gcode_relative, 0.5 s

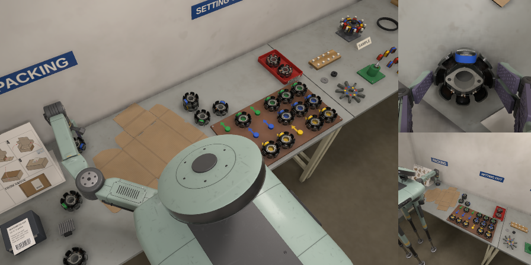R 848 245 25, 0 0 -100, -73 68 0, 93. Base. Camera -119 190 1225, 48 -31 -82, -55 -83 0

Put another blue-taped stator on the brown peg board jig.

G91 G1 X-0.2 Y0.7 Z-2.2 A0.0 B0.0 C0.0 S71.9
